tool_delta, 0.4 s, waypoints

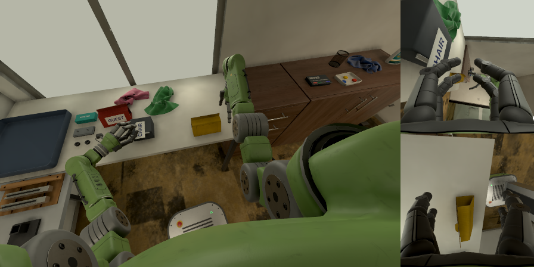R 153 631 532, 4 98 -17, 23 -17 -96, 126, tips 18 -74 147, 18 74 147, -18 74 147, -18 -73 147. L -336 606 403, 56 16 82, 9 -99 13, 24, tips 18 20 147, 18 -20 147, -18 -20 146, -18 20 146. Base. Head -18 58. Camera 757, 0 85 52, 100 0 0

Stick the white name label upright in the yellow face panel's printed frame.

R505482496500500502500t500500500i500500500m500500500r500500500 L500500500500500500501t500500500i500501500m500500500r500500500 B476496511
